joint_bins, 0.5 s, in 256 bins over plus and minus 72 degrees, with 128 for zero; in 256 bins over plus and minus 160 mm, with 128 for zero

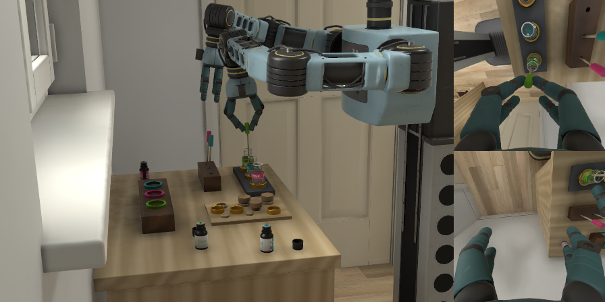R joints 99 58 -81 111 92 -99 -32, 470 -234 200, 17 -1 -99, 9 100 0, 112, tips 19 -66 131, 19 66 131, -19 66 131, -19 -66 131. L joints 91 5 -83 87 98 -95 -105, 391 -79 138, -13 -6 -99, 98 -14 -12, 6, tips 19 10 131, 19 -12 132, -19 -24 131, -19 24 131. Torso joints 624. Base. Camera 684 1573 522, -14 -95 -26, -99 15 -3

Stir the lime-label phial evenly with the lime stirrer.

128 128 128 128 128 128 128 255 128 128 128 128 128 128 128 128 128 128 128 128 124 127 131 121 135 125 122 0 128 128 128 128 128 128 128 128 128 128 128 128 129 128 128 128
